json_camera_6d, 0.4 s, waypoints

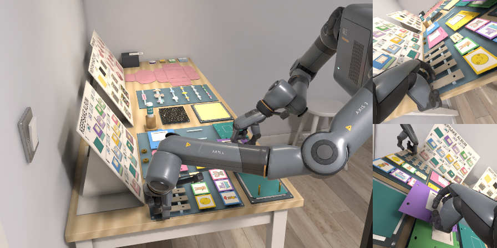R 192 77 1230, -5 91 41, -100 -4 -3, 0, tips 17 36 108, 25 54 110, 6 44 69, -13 41 61. L -66 244 1011, 4 91 42, 36 38 -85, 12, tips 17 -26 108, 26 -66 109, 6 -44 75, -13 -40 67. Base. Camera 649, -3 -91 -42
{"right": {"position": [0.192, 0.077, 1.230], "rotation": [0.013, 0.410, -0.912, -0.999, -0.041, -0.033], "gripper": 0.000, "thumb": [0.017, 0.036, 0.108], "index": [0.025, 0.054, 0.110], "middle": [0.006, 0.044, 0.069], "ring": [-0.013, 0.041, 0.061]}, "left": {"position": [-0.066, 0.244, 1.011], "rotation": [0.933, -0.187, 0.307, 0.357, 0.379, -0.854], "gripper": 0.012, "thumb": [0.017, -0.026, 0.108], "index": [0.026, -0.066, 0.109], "middle": [0.006, -0.044, 0.075], "ring": [-0.013, -0.040, 0.067]}, "base": [0.000, 0.000, 0.000]}

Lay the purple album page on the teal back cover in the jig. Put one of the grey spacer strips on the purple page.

{"right": {"position": [0.237, 0.111, 1.156], "rotation": [0.010, 0.400, -0.917, -0.998, -0.051, -0.034], "gripper": 0.000, "thumb": [0.020, 0.051, 0.100], "index": [0.024, 0.039, 0.100], "middle": [0.006, 0.044, 0.067], "ring": [-0.013, 0.041, 0.061]}, "left": {"position": [-0.066, 0.245, 1.011], "rotation": [0.933, -0.186, 0.307, 0.357, 0.377, -0.855], "gripper": 0.012, "thumb": [0.018, -0.026, 0.108], "index": [0.025, -0.066, 0.109], "middle": [0.006, -0.044, 0.075], "ring": [-0.013, -0.040, 0.067]}, "base": [0.000, 0.000, 0.000]}
